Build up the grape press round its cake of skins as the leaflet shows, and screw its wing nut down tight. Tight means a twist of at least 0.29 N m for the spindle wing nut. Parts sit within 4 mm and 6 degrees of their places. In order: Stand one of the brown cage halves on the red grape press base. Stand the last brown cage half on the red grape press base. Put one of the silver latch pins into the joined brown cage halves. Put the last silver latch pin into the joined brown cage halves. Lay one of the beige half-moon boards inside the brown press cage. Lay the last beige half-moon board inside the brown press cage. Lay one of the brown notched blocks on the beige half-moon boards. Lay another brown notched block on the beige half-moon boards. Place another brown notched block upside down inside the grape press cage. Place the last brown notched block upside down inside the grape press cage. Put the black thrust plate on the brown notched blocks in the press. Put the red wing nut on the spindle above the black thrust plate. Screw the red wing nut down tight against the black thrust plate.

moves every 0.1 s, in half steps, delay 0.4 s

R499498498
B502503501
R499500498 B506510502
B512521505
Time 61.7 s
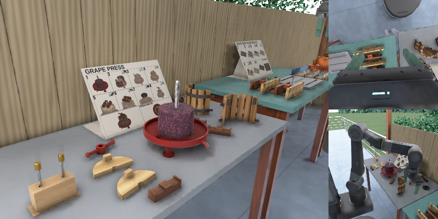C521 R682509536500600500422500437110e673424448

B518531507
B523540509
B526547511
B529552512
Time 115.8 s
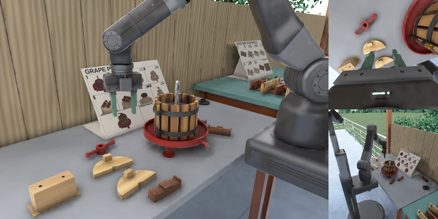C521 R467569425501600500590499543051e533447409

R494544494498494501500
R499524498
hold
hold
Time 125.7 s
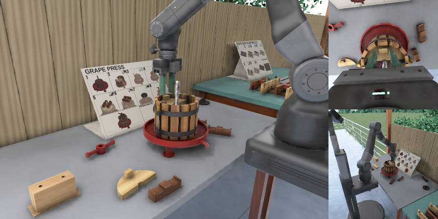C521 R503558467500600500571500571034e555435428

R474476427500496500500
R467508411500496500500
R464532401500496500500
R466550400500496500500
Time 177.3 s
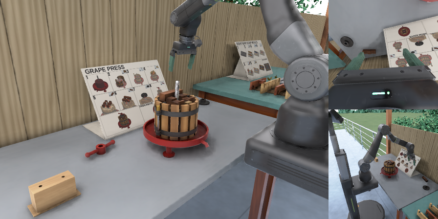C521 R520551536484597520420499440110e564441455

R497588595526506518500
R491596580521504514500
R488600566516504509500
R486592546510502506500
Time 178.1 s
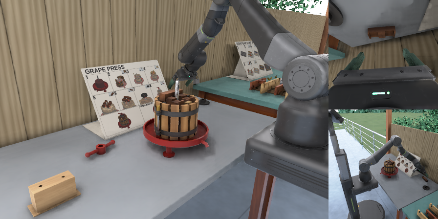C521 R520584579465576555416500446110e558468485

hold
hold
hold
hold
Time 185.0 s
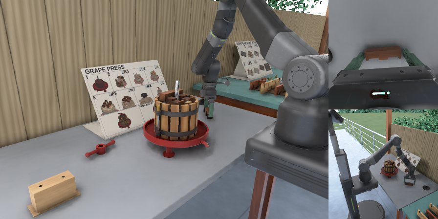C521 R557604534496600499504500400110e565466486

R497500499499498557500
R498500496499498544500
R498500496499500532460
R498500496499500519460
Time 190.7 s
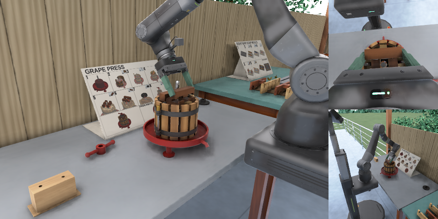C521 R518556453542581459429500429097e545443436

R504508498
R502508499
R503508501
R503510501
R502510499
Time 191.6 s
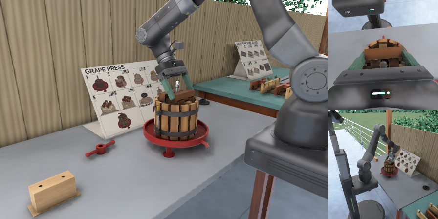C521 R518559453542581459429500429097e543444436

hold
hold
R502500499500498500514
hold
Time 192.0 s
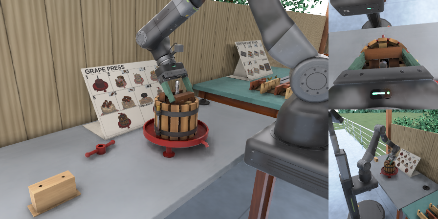C521 R518561453542581459429500429097e542445437

hold
hold
hold
R504498500
R504488500
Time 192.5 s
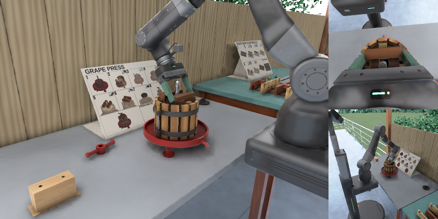C521 R518561453542581459430501429097e542445437

R502470499
R505448497
R511424494501502502500
R520410498501504502460
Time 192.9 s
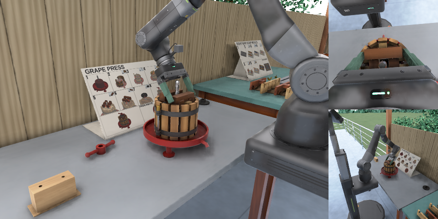C521 R518561453542581459430500429110e542445437

R533412510502504504460
R541428534505508504460
R546450564508512507465
R546474589509516509500
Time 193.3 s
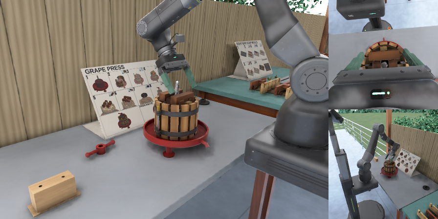C521 R519550453542581459430500429110e548440434

R545498608512518509500
R542518616515518510500
R538532620515518510500
R535540620514518508500
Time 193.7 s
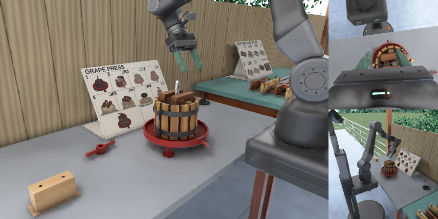C521 R527535460536584460425500433070e562433432

R533546619515518508500
R532550617515516508500
R529554616515516508500
R526556615515516508500
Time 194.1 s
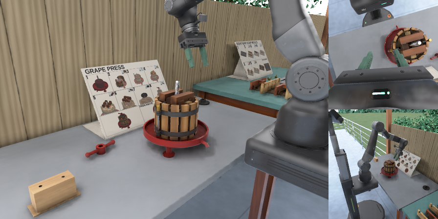C521 R536538485523590464417499445060e566434442

R525558614517516507500
R525562614516516505500
R525564614516516505500
R524566612516516505500
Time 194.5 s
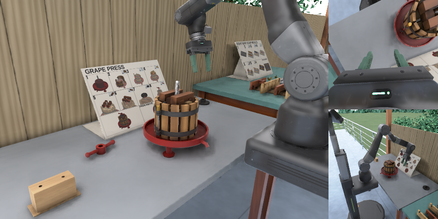C521 R543548510514594470410499456060e566441458

R523566610516516505500
R522568608515516503500
R522572608515514503500
R519574606515514503500
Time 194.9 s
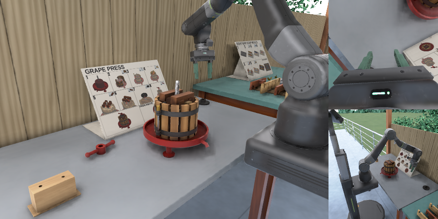C521 R549561536507598479405500468060e567452474

R519576601515514503500
R517572593514514504500
R513566575513510502500
R508554553509508500500
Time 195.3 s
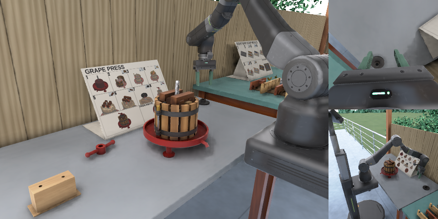C521 R554576560503599489402500479060e568468489

R503540530
R500526513504502500500
R499510503
hold
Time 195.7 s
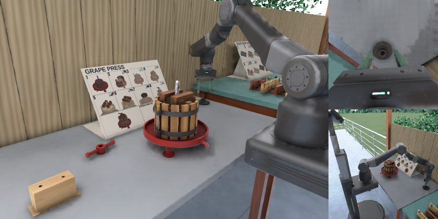C521 R558592580500600497401500488060e570487501

R499498498
hold
R499506498
R496522497
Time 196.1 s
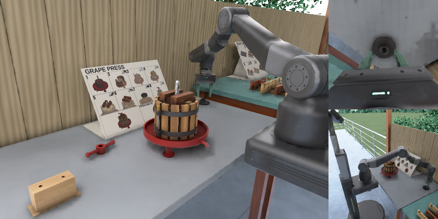C521 R559598585500600500400500491060e569493504

R496532497
R499530498
R501522497
hold
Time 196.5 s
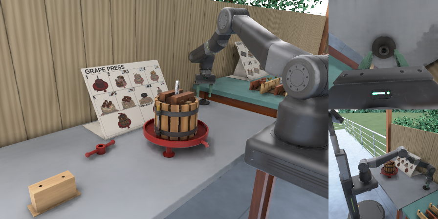C521 R559599585500600500400500491060e569494504

hold
R499498498501500502460
R499498498500500500460
R501498497500500500460
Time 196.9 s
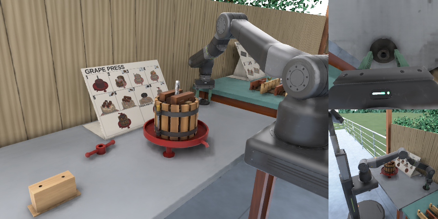C521 R559605585500600500400500491060e569498506

hold
R501498497500500500461
hold
R501496497
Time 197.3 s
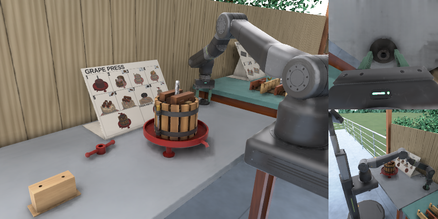C521 R558605585500600500400500491050e569498506

R501482497
R501466497
R499458498
R499462498
R499476498
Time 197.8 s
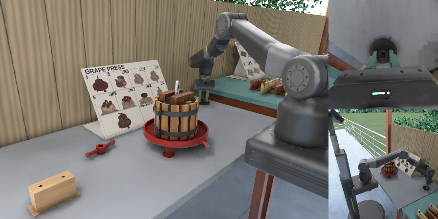C521 R559605585500600500400500491031e569498506

hold
hold
hold
hold
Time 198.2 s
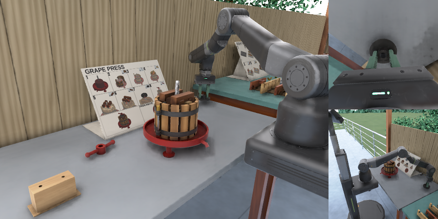C521 R558598585500600500400500491031e569494504

hold
R500494496
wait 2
R498496496
hold
R499490494
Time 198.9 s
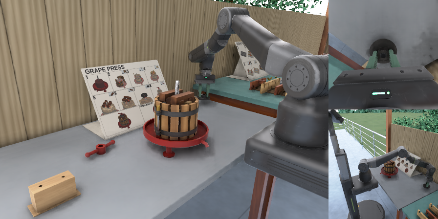C521 R558598585500600500400500491031e569493504

R497474486
R489458467
R479442441
R472434419
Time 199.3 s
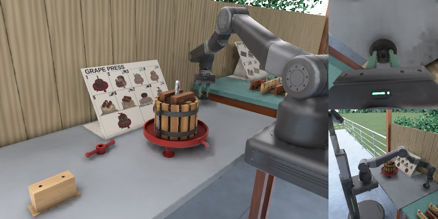C521 R558598584500600500400500491031e569493504

R467430406
R464432399
R464436396
R464438396
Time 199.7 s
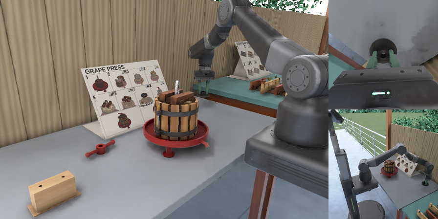C521 R556590578500600500400500491031e568483499

R464440396
R463440395
R462442393
R462444393
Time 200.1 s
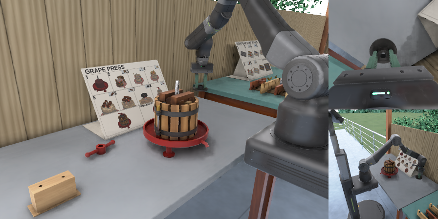C521 R548576557500600500400500491031e566462484

R462444393
R462446393
R462448393
R461448391
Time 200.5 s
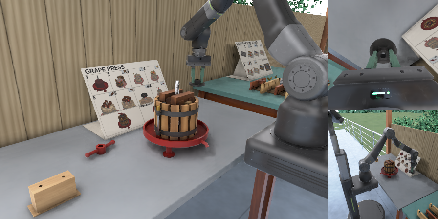C521 R540564534500600500400500491031e565447466

R461448391
R461450391
R461454391
R461456391
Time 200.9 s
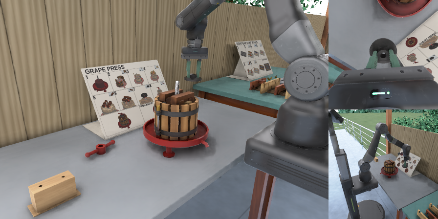C521 R532553511500600501400500491031e567436448

R461458391
R462464396
R466474407
R473490426
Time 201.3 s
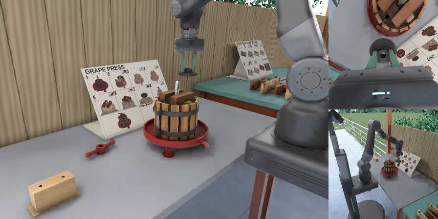C521 R523543487500600501400500491031e572429431

R482510450
R490524473
R497528490
R499520498
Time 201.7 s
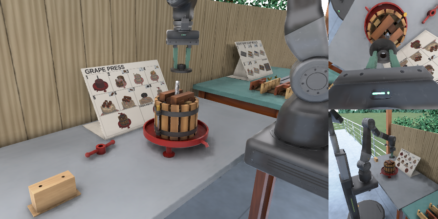C521 R515535463500600501400500491031e577425418

hold
hold
hold
hold
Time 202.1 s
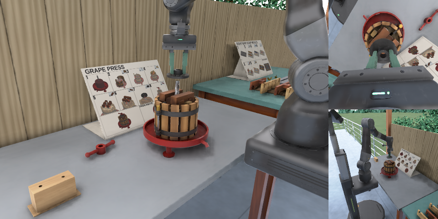C521 R513540458500600500400500491031e575426418

hold
R503498501
hold
R503498501
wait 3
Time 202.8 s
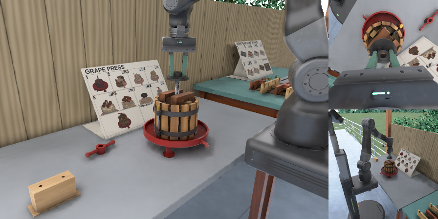C521 R513542458500600500400500491031e574426418

R503500501
R503504501
R502506499
R502508499
R502508499
R500508500
R502504499
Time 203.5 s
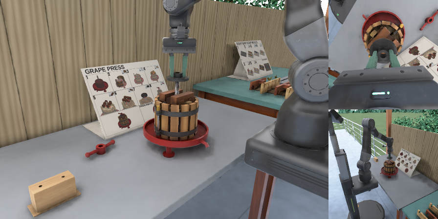C521 R513542458500600500400500491031e574426419

hold
hold
R502506499
R502514499
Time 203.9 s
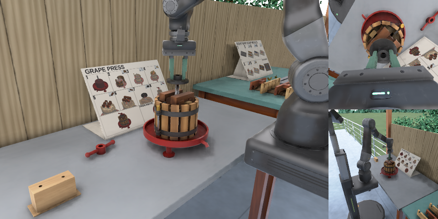C521 R513545458500600500400500491031e572427419

R502518499
R502520499
R502520499
R502520499
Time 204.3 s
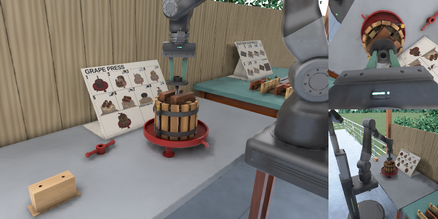C521 R513546458500600500400500491031e571427420

R502518499
R502514499
R502508499
hold
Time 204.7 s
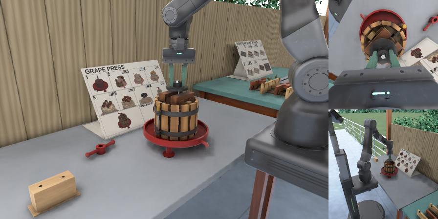C521 R513552458500600500400500491031e567429421

hold
hold
R503498501501500502519
hold
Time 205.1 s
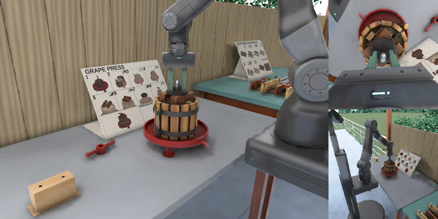C521 R512555458500600500400500491031e566429422

hold
hold
hold
R504498498
R502488499
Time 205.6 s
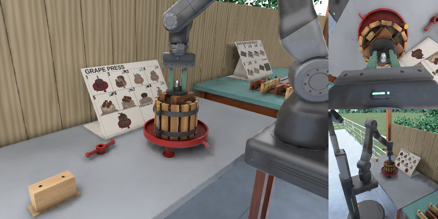C521 R512555459500600500400500491031e566429422

R502472499
R502452499
R501432497500498500500
R488436495500484500500
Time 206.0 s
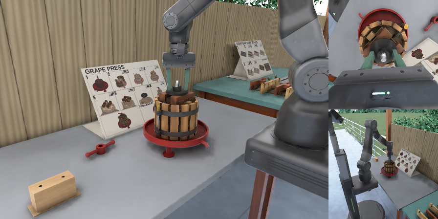C521 R513554458500600500400500491050e566429422

R467460489500464500500
R444484480499442498510
R428502476499424498500
R419516471500414500500
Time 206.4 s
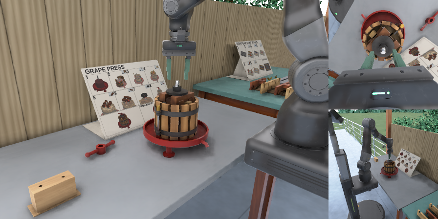C521 R512543458499600501401499489050e573427419

R416524471500410500500
R416530471500410500500
R417538472500410500500
R417546472499410503500
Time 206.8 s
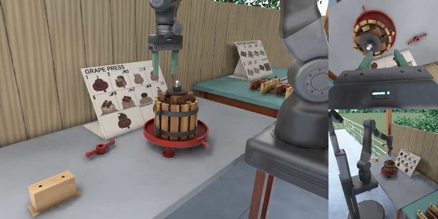C521 R499540454500600500417500444060e568428418

R419552471499410503500
R419558471501410502500
R416568471501410502500
R419580471500414500500
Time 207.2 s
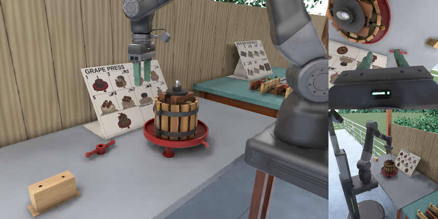C521 R480548448501600500472500404060e552435418

R425588475500420500500
R436596478499430503500
R449602482499442503500
R464598488501458502500
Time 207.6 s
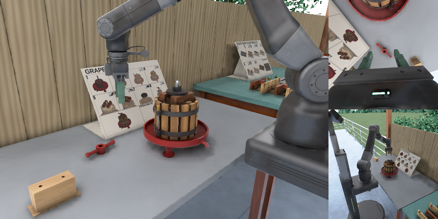C521 R461562441500600500538500408060e534447417

R478586494501474502500
R491566496499486503500
R497544499
R502522499
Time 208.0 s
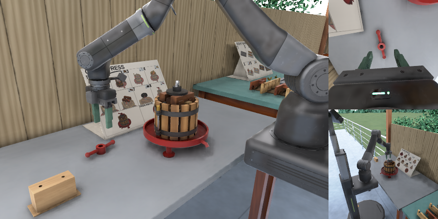C521 R447584437501600500578500437060e517464415

R503508501500500500500
hold
hold
hold
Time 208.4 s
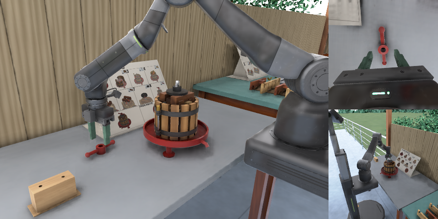C521 R445597436500600500583500445060e510475415

hold
hold
hold
R504496500
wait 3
R501516502
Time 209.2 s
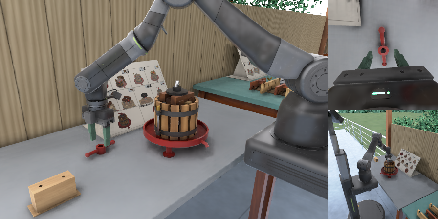C521 R445598436500600500583500445060e509476415

R501532502500502500500
R501536502
R502528499
R502514499
hold
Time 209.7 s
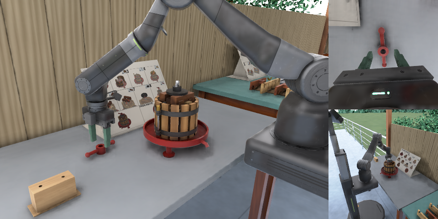C521 R445600436500600500583500445060e509476415

hold
R503498501500500500460
R503498501500500500460
R503498501500500500460
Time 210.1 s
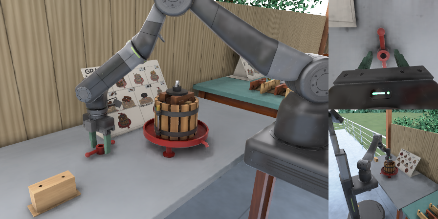C521 R445605436500600500583500444060e507480415

R502498499500500500460
R502498499501500502463
hold
R502494499
R502480499
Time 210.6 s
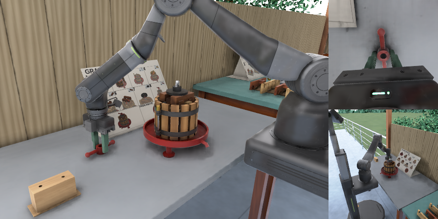C521 R445605436500600500583500444034e507481415

R503466501
R503462501
R503466501
R503478501
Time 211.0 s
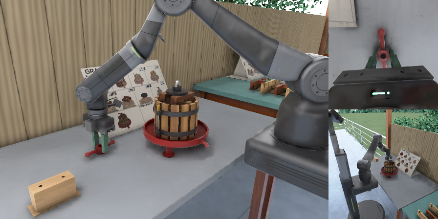C521 R445605436500600500583500444034e507480415

hold
R502496499
hold
R502494499
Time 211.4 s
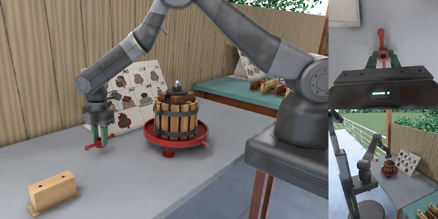C521 R445598436500600500583501444034e509476415

R503480501
R505458502
R513430502
R519406506
R533394510
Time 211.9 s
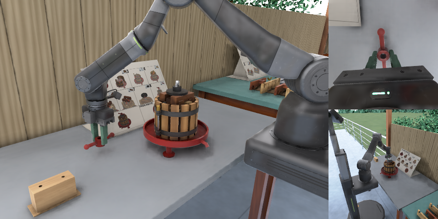C521 R445597436500600500583501444034e510475415

R544390515
R558394519
R567400523499500498500
R577408524
